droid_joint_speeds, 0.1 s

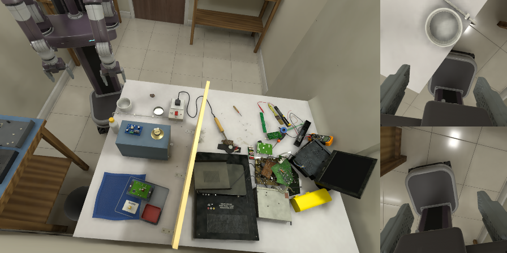R joints -10 16 29 125 0 10 10, 318 -144 173, 0 0 -100, 0 -100 0, 94. L joints -6 28 22 101 0 30 6, 441 146 196, 0 0 -100, 0 -100 0, 94. Torso joints 746. Base. Camera 1311 231 1058, -45 24 -86, 32 94 9

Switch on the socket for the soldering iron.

[0.00, -0.02, 0.01, 0.03, 0.00, -0.02, 0.00, 0.00, 0.00, -0.03, 0.01, 0.03, 0.00, -0.02, 0.01, 0.00, 0.000, -0.027, 0.190, -0.17]
